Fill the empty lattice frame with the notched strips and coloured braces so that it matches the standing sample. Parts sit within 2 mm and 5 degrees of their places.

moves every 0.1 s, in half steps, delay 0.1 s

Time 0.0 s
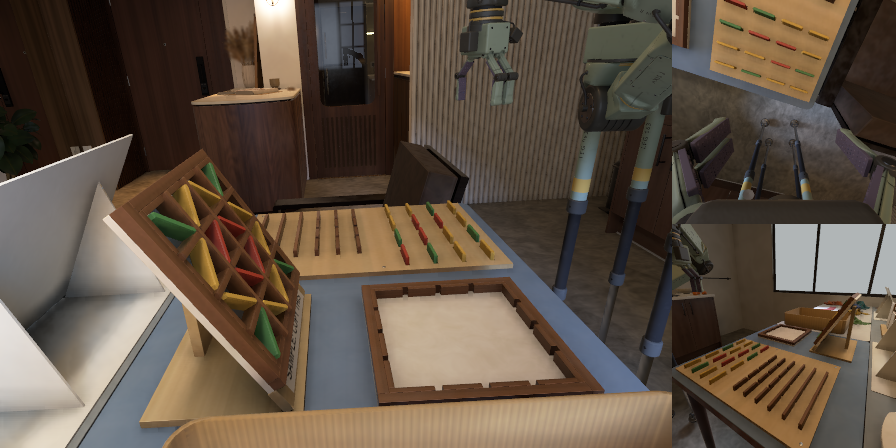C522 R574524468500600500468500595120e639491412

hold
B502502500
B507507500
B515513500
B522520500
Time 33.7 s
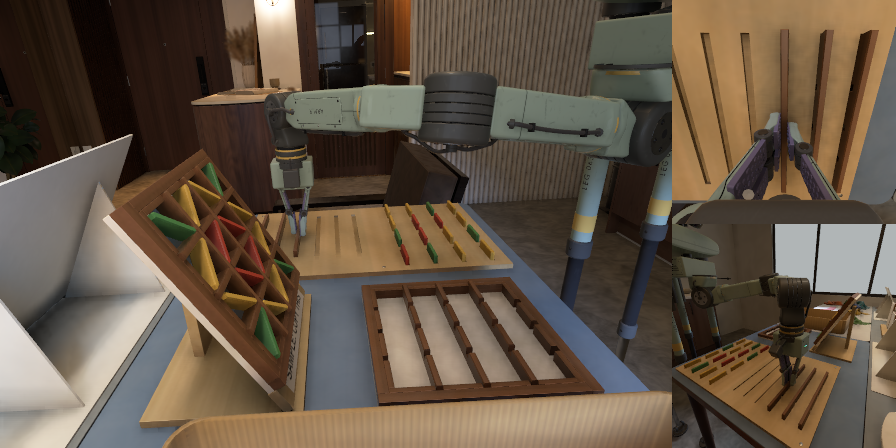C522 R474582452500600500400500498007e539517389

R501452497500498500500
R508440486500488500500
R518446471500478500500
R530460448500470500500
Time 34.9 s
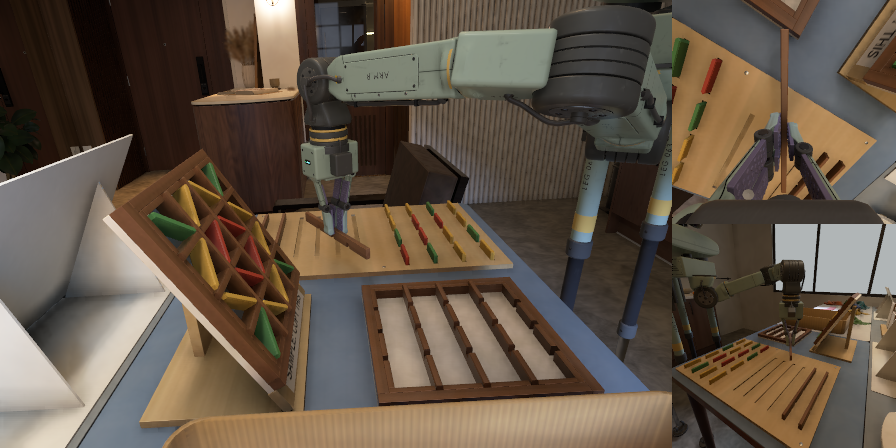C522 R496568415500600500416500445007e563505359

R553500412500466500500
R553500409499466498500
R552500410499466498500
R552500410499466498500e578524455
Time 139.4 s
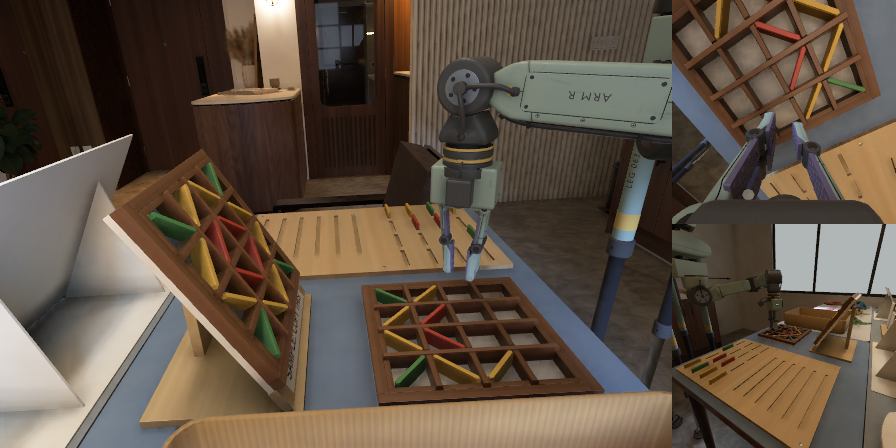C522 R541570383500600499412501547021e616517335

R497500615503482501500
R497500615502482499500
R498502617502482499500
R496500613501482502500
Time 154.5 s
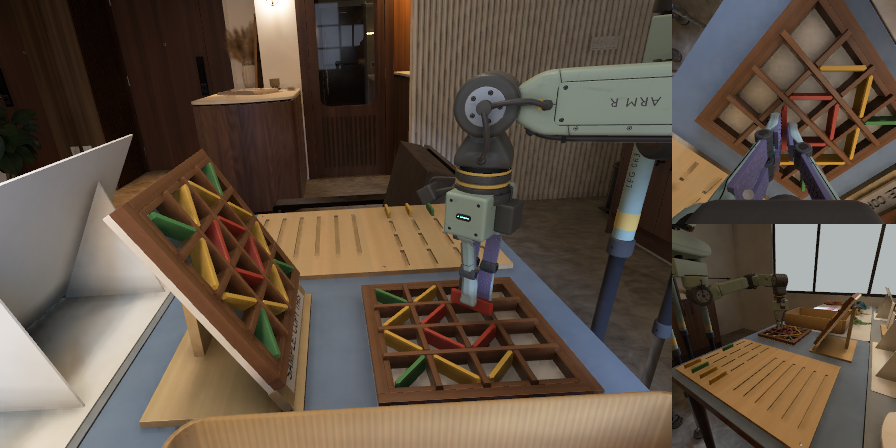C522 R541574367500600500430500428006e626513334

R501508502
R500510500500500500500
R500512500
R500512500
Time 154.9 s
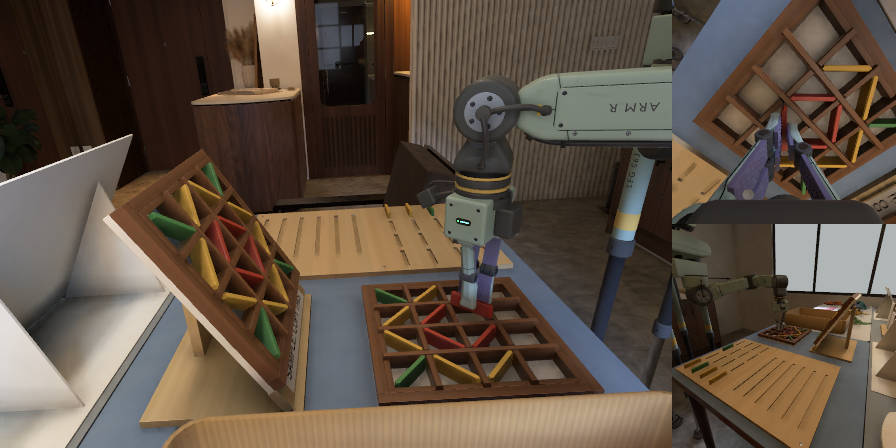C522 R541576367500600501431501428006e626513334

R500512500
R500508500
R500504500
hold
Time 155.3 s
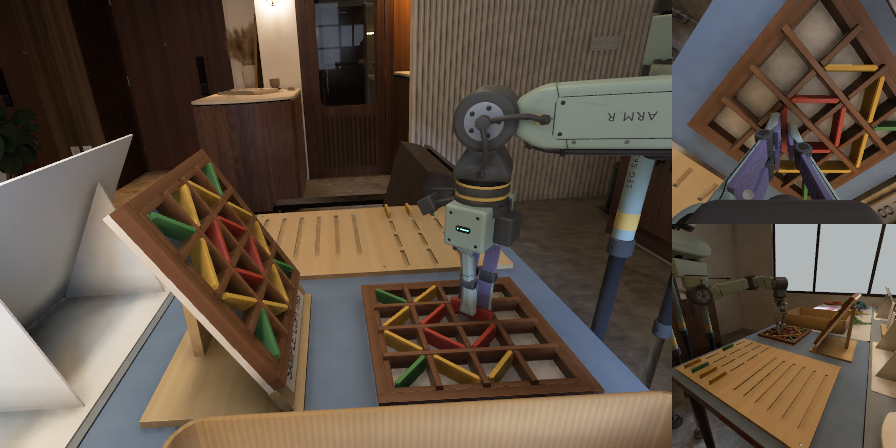C522 R541578367500600500431500428006e626514333

hold
hold
R500500500500500500515
hold
hold
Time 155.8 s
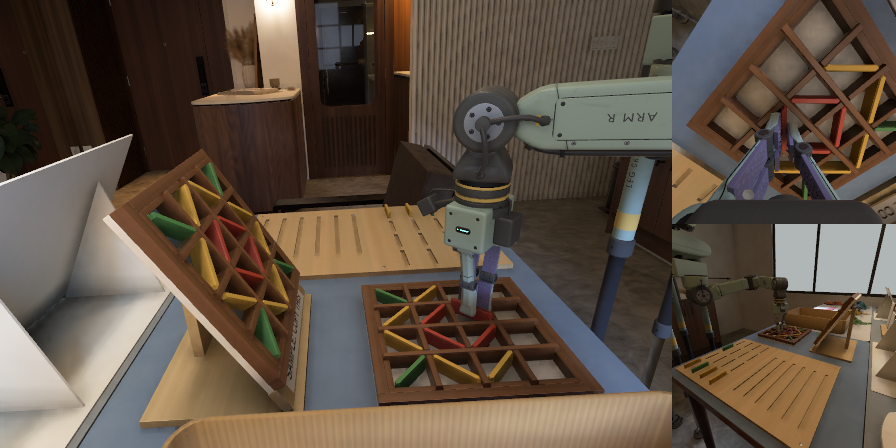C522 R541578367500600500431500428008e626515333

hold
hold
hold
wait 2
R500488500
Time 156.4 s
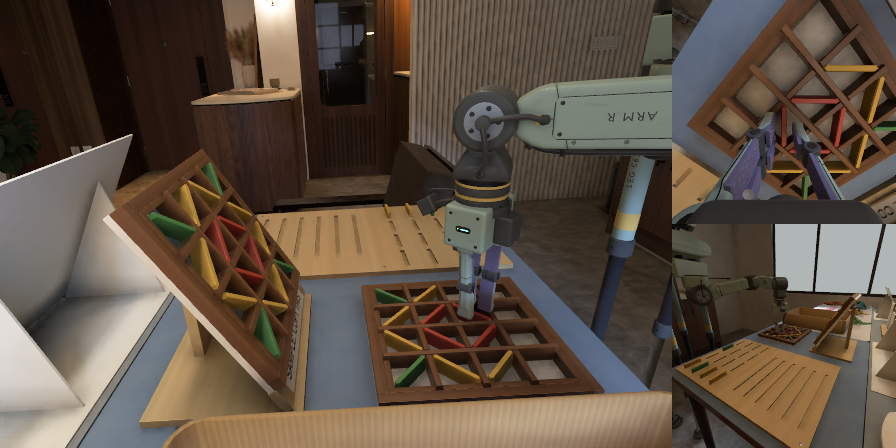C522 R541578367500600500431500428021e625514333

R499474503
R499468514500506500500
R498470533500514500500
R498478561500518500500
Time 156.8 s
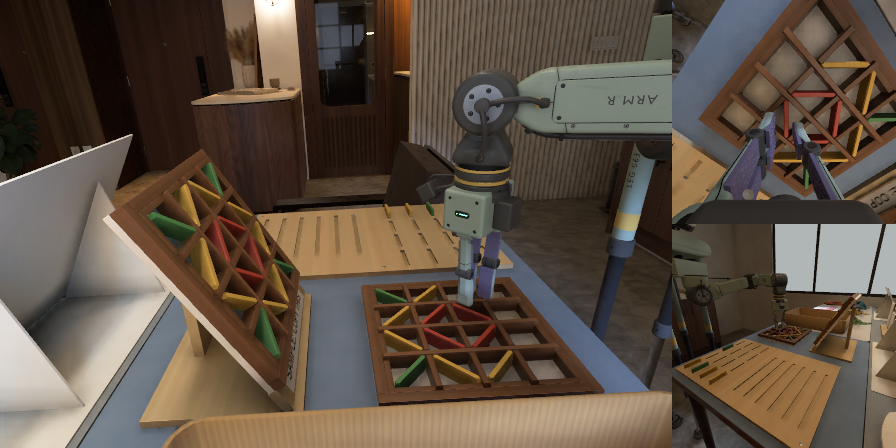C522 R541573369500600500429500430021e625512334

R498486584500518500500
R498494596500518500500e452496516
R498498600500518500500e445498520
R498500608500518500500e438498524
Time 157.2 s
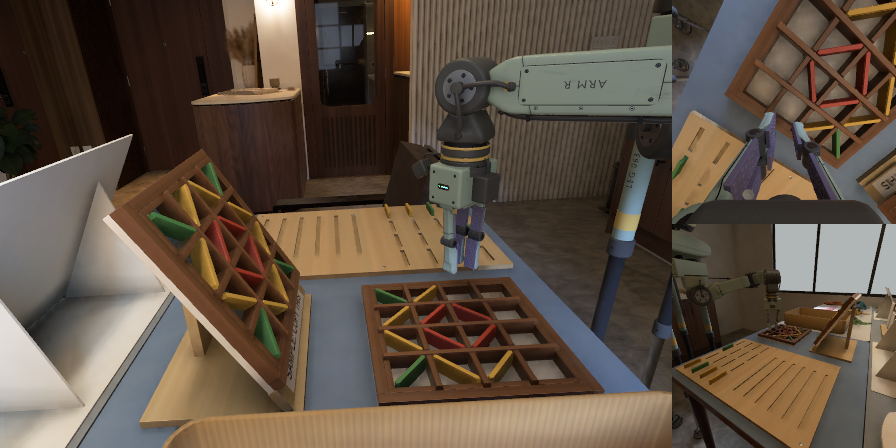C522 R541571387500600500420500441021e618510336

R498500608500518500500
R497500606502518499500
R497500603502516499500
R498500608500518500500
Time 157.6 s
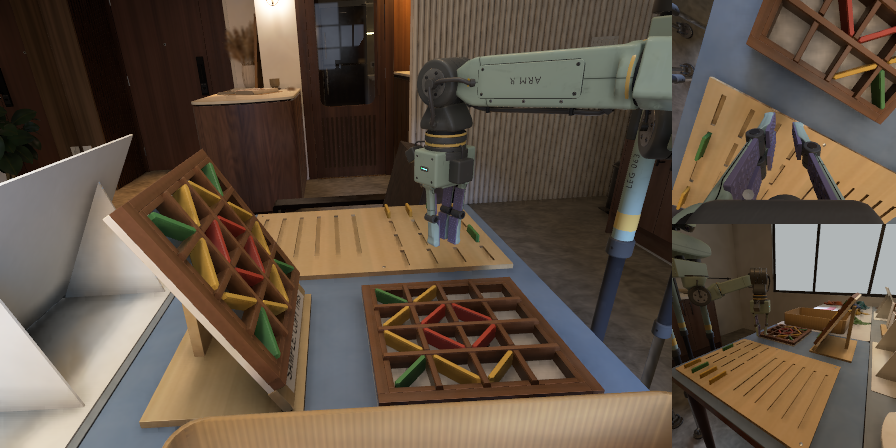C522 R540570410501600500412500452021e604509343

R497500606500518500500
R497500606503518501500
R500500607503518501500
R500500607500518500500
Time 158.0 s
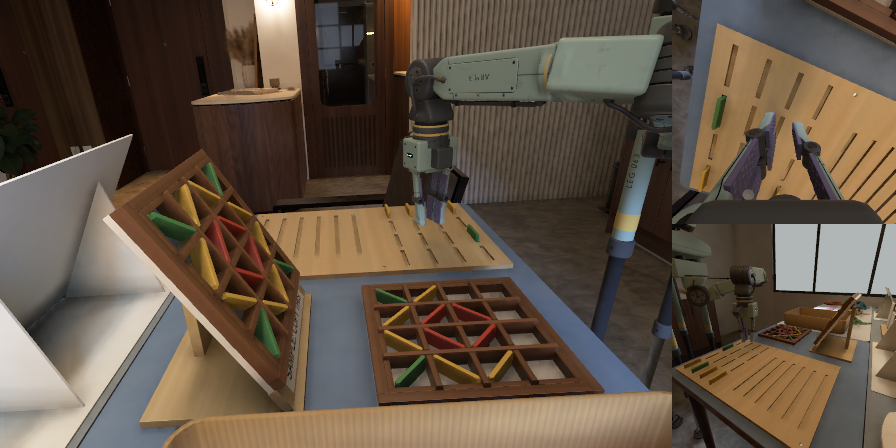C522 R540571433500600500407500464021e588507354

R498500608500518500500
R497500606503516501500
R496500601503516501500
R497504599501518502500
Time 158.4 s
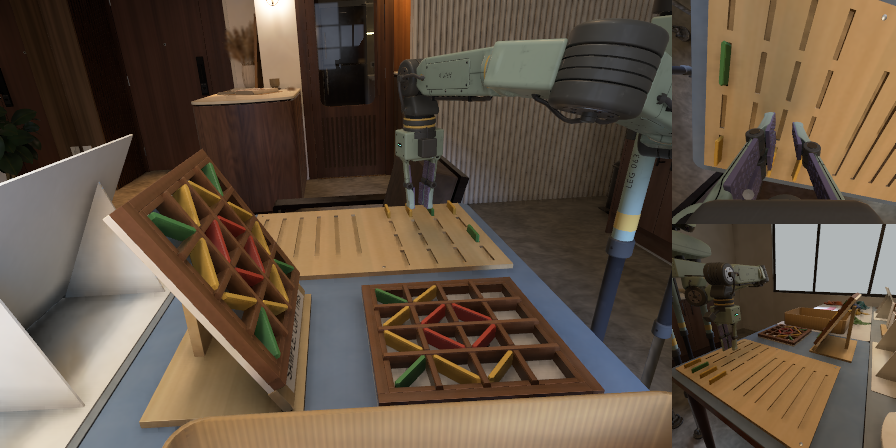C522 R540571456501600500403501476021e574507370

R498508592501518502500
R499514577500518500500
R500518556500518500500
R500520535503518501500
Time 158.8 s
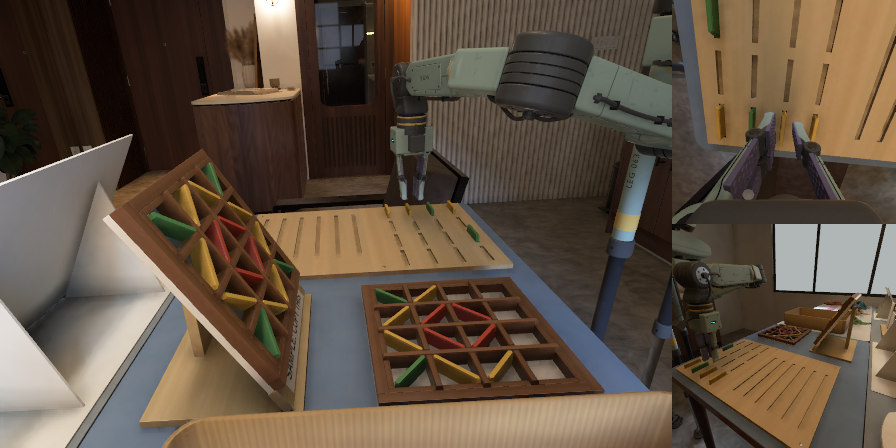C522 R539573474501600499401501489021e565508386

R499520519503514501500
R500514507501508502500
R499510503500504500500
hold
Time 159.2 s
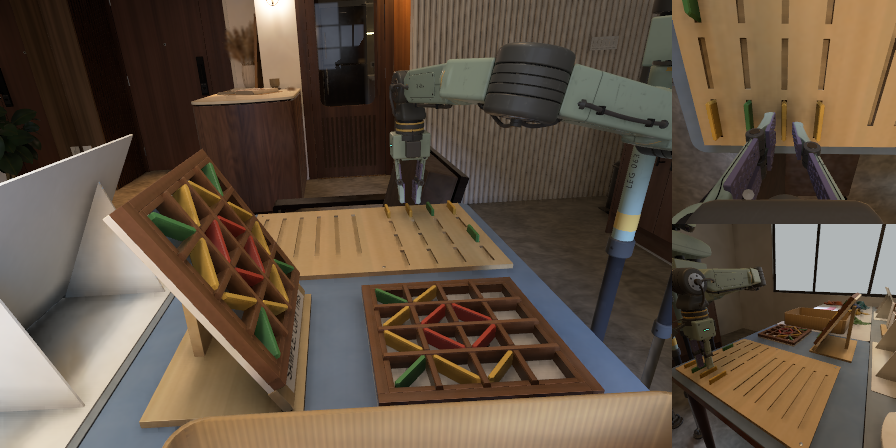C522 R539576478500600500400500498021e562510391

hold
hold
R502514499
R502526499
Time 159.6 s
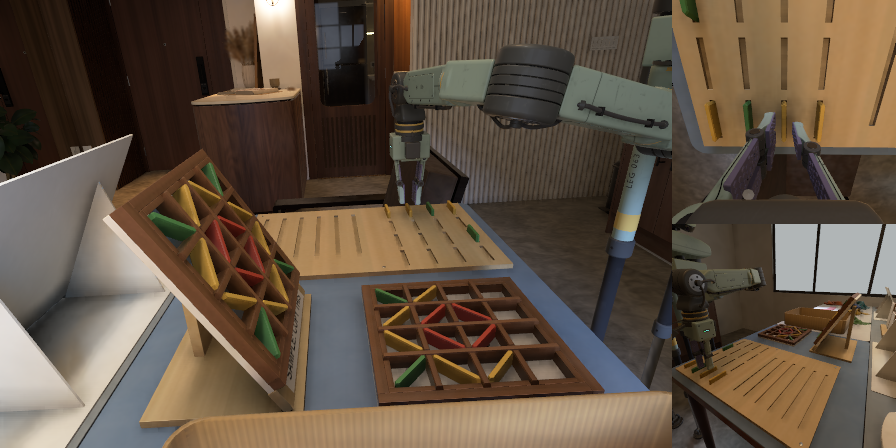C522 R539577478501600500400501498021e562511391

R500526500
R500516500501500502479
R500508500
R499504498
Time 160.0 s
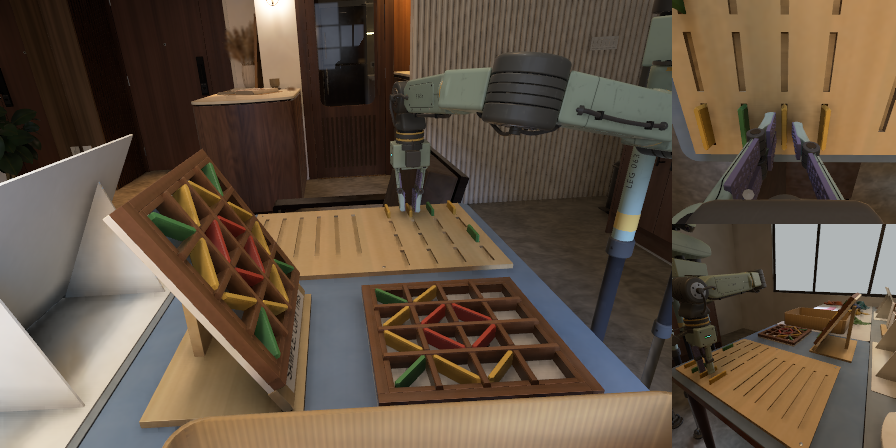C522 R539582478500600500400500498017e562513390

R500502500
hold
hold
R500476500
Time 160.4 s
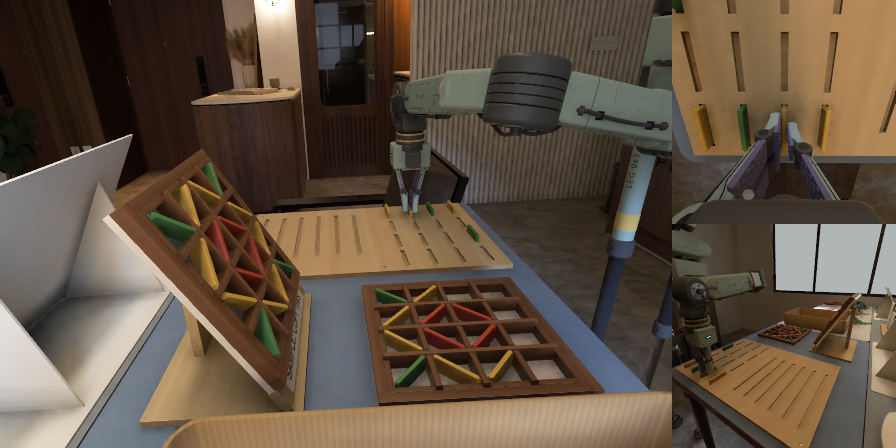C522 R539582478500600500400500498006e562513390

R501452497500498500500
R500442484500492500500
R502450467499484498500
R500462440499480498500
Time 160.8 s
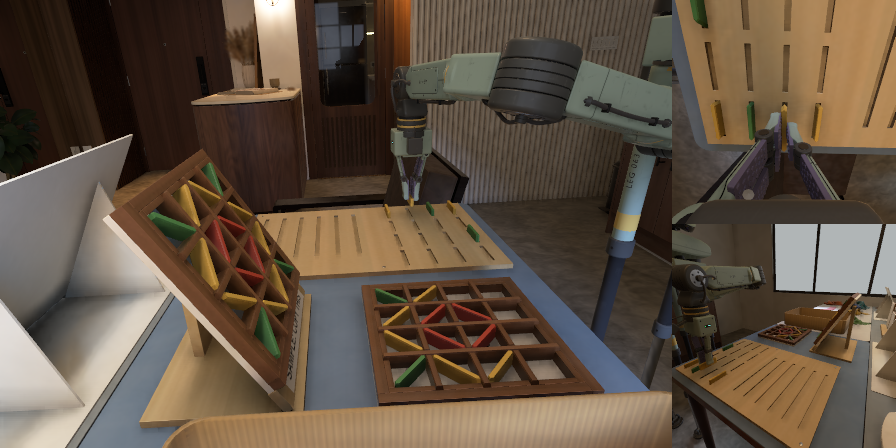C522 R539573475500600500400500494006e563509389

R501476418500480500500
R502488404500482500500
R503496397500482500500
R501500395499480498500
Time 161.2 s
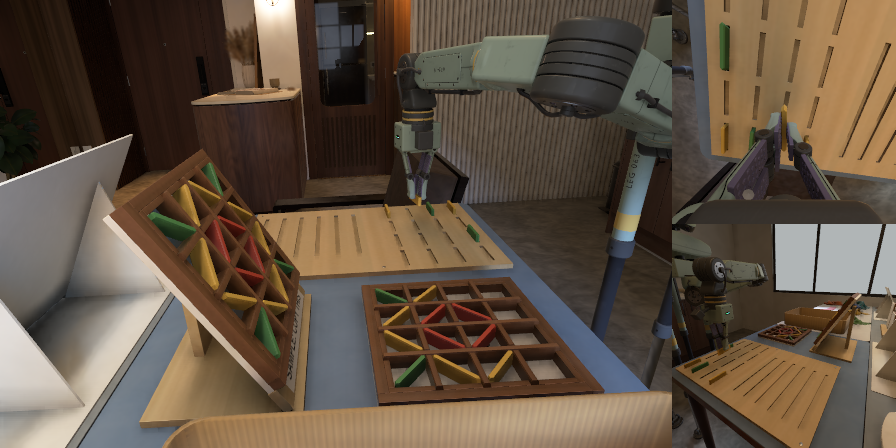C522 R540568457500600501402500480006e571505375

R501500398499480498500
R501500398499482498500
R503500397497482499500
R503500397498480501500
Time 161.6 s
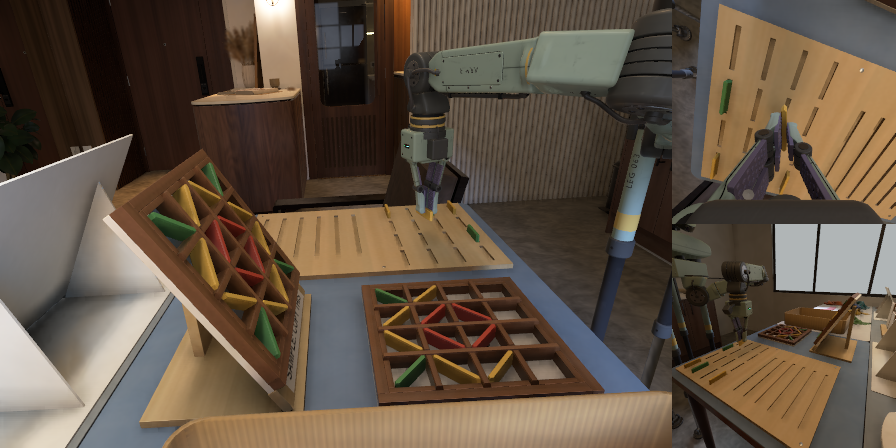C522 R540568435500600501406500466006e584506358

R503500394500480500500
R503500394499480498500
R503500397499480498500
R501500398498480501500e565512460
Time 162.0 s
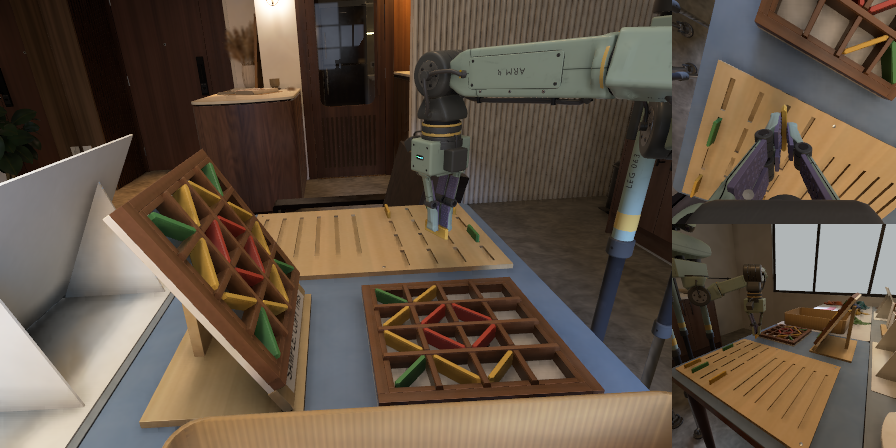C522 R541568413500600501412500452006e599507346

R500502396498482501500
R501504402499482498500
R503508410499480498500
R503512426498480501500
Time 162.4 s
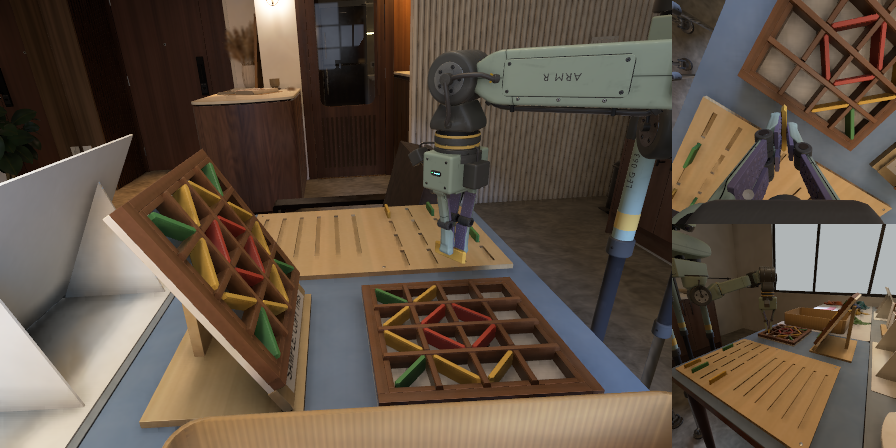C522 R541568391500600501420501440006e613509338

R502516443498482501500
R500516465500484500500
R500516479500484500500
R500514493
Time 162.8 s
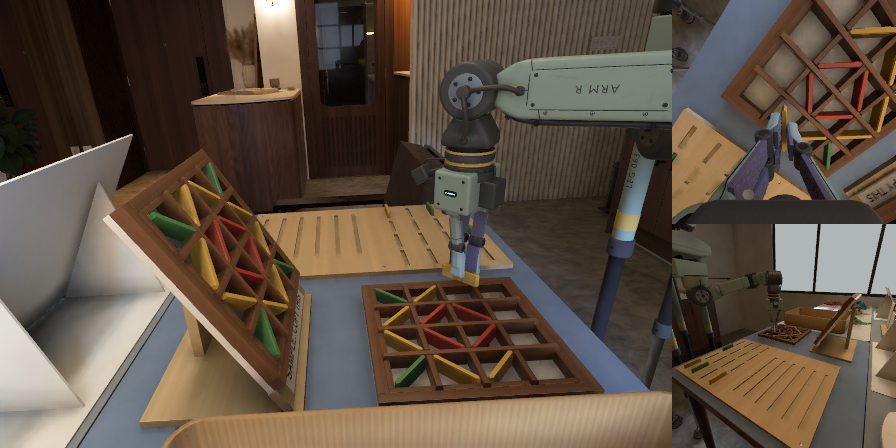C522 R541572380500600501428501430006e620511335

R499512498
R500508500
R500504500500498500500
R500502500
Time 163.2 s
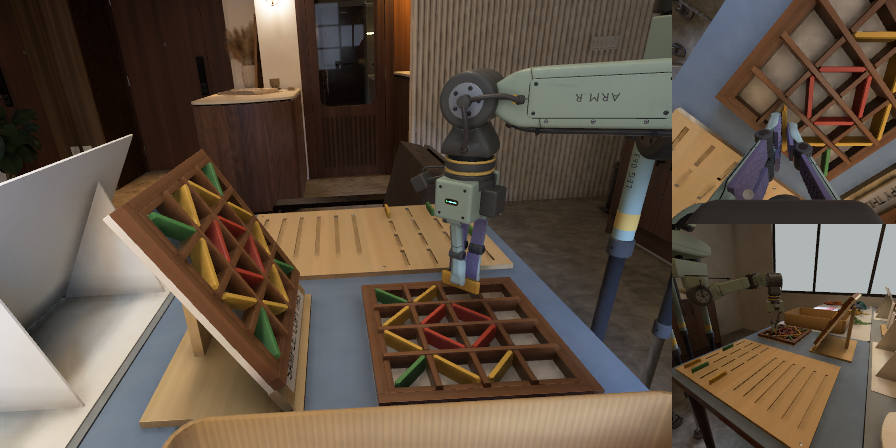C522 R541574379500600500430500428006e620512335

hold
hold
R501502502
R501506502499502498500
R501508502
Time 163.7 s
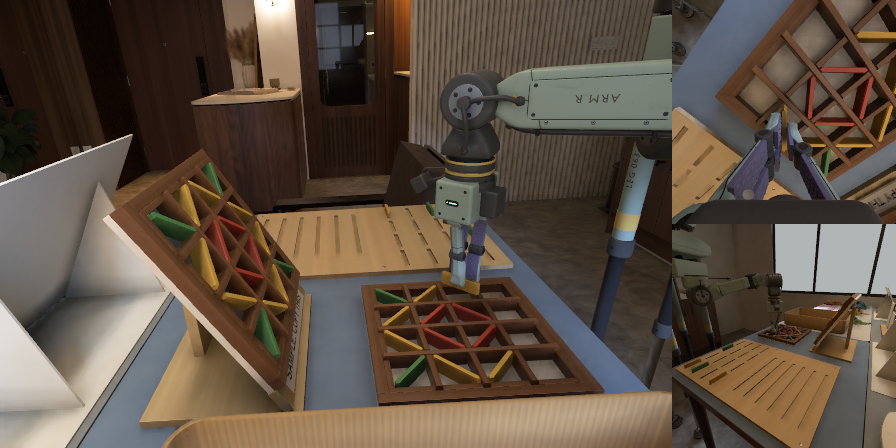C522 R541575380500600500430500428006e620512335

R500510500500500500500
R500512500
R500514500
R500512500
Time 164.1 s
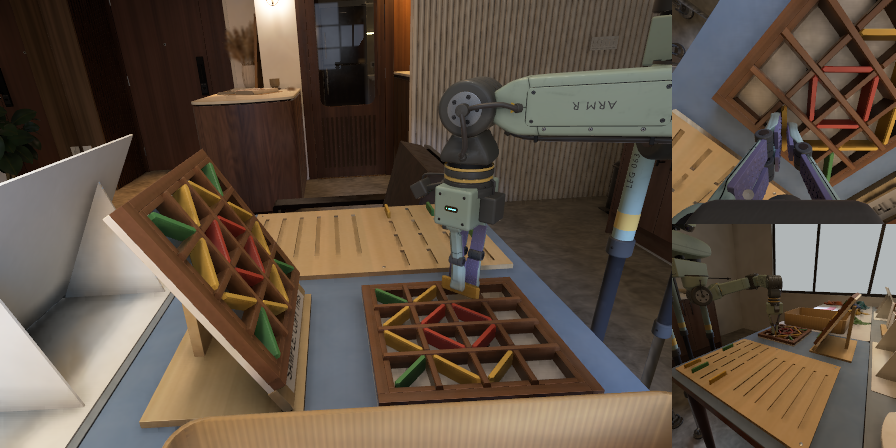C522 R541577380500600500430500428006e620513335

R500508500
R500504500
hold
hold
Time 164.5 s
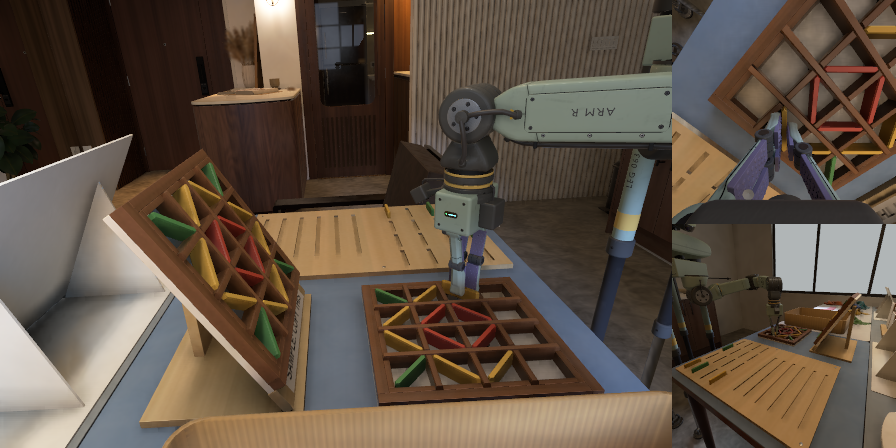C522 R541578380500600500430500428006e620514335

hold
R498500501500500500515
hold
R500500500
hold
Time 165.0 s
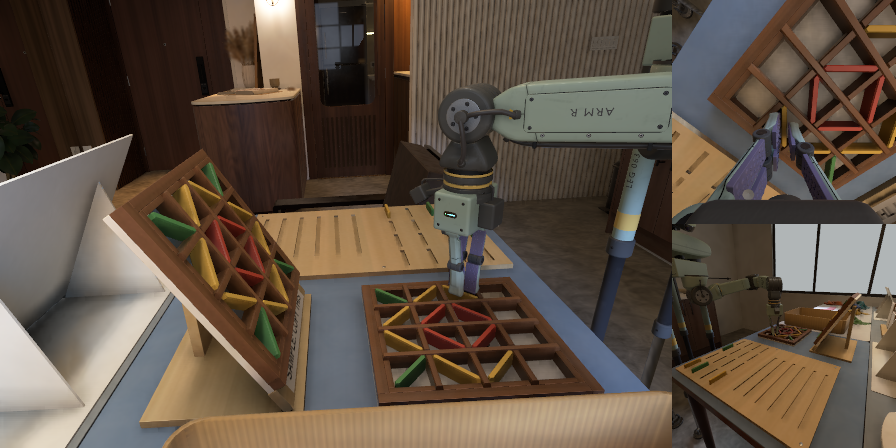C522 R541578380500600500431500428013e620514335

hold
hold
hold
hold
R500488500
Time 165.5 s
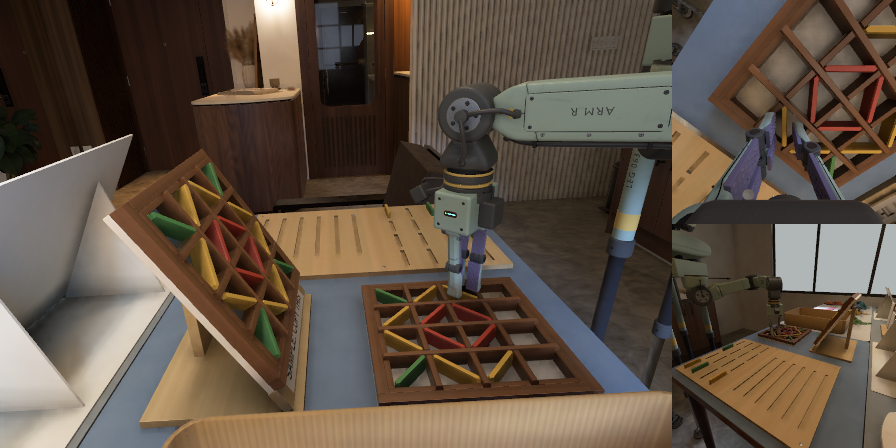C522 R541578380500600500430500428021e620514335

R501474502500502500500
R506468515500512500500
R514472531500522500500
R523478556500526500500
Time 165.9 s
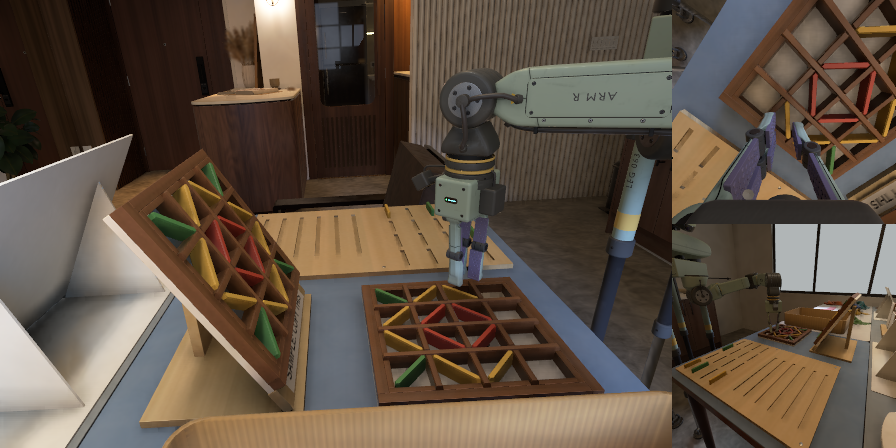C522 R542573382500600500426500432021e620512335

R530486575500528500500
R536492590500528500500
R537498592502526499500
R538500594502528499500
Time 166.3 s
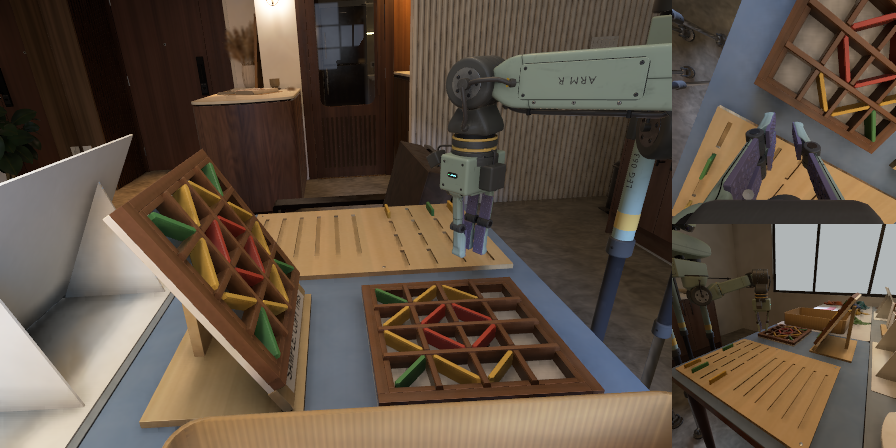C522 R549570398500600500414500449021e617509337

R539502595500528500500
R538500594500526500500
R538500594502526499500
R538504589502528499500
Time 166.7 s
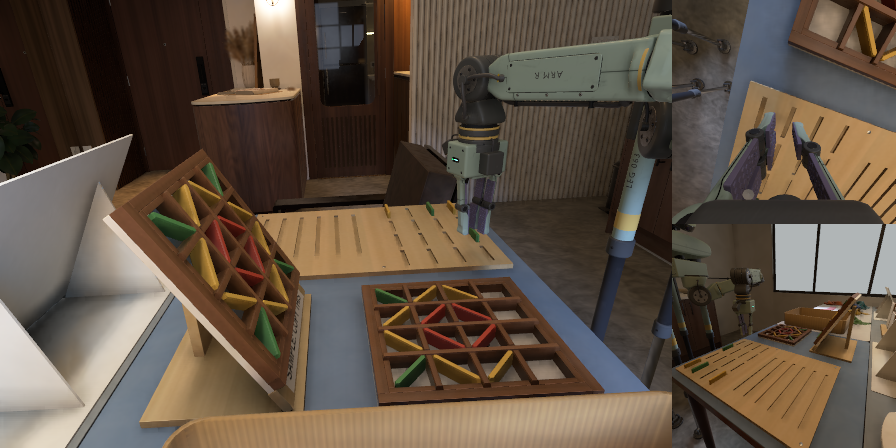C522 R557570419500600499405499467021e607507342

R536508586502528499500
R530514571502528499500
R521518552502526499500
R514520531502522499500
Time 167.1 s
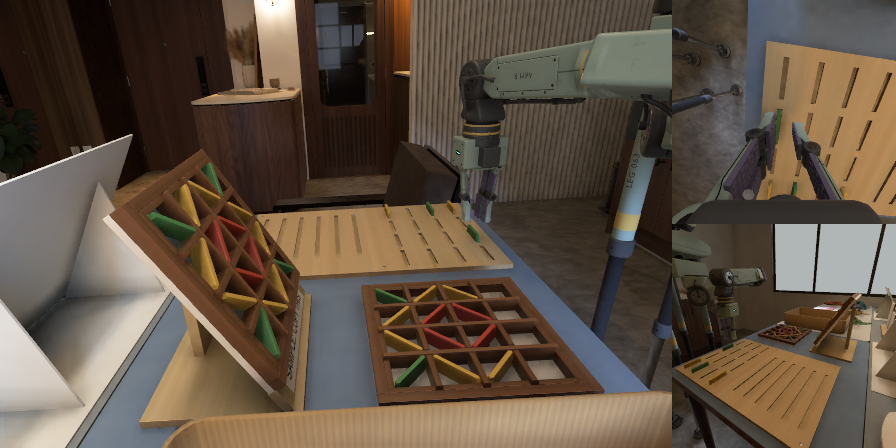C522 R565573437500600500401500490021e593507351

R508520518500518500500
R502516508500510500500
R499510503
hold
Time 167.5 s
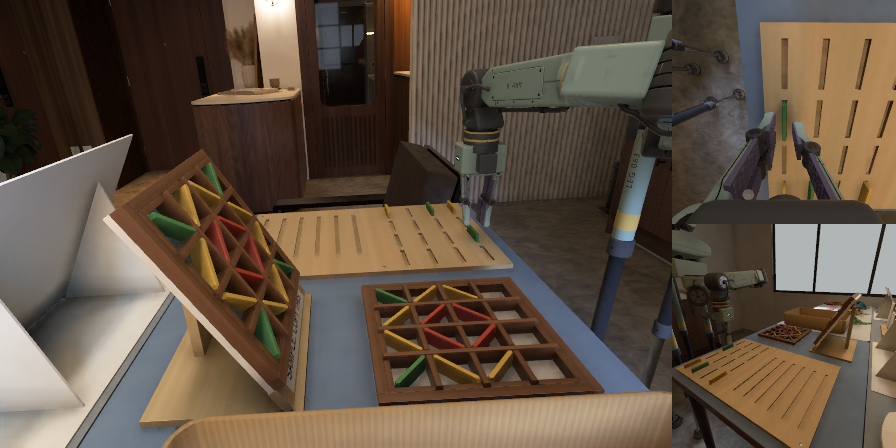C522 R566577439500600500400500499021e590508352

hold
hold
hold
R500514500
R502526499
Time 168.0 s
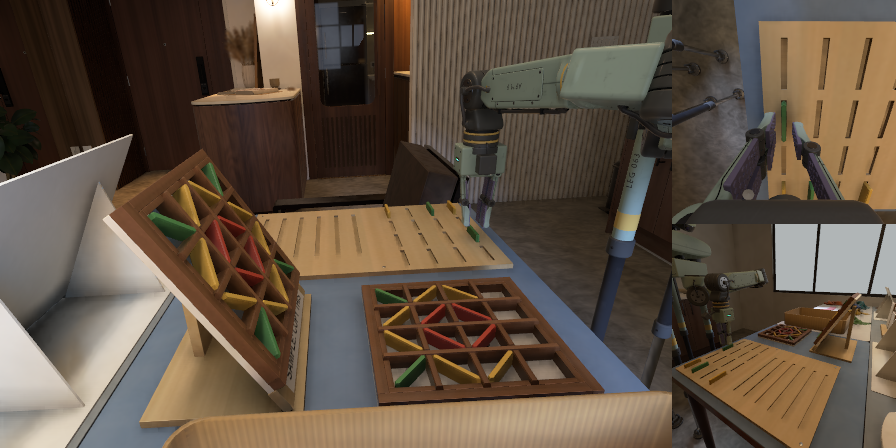C522 R566577439500600500400500498021e590509352

R502526499
R500518500500500500479
R500510500
R500504500
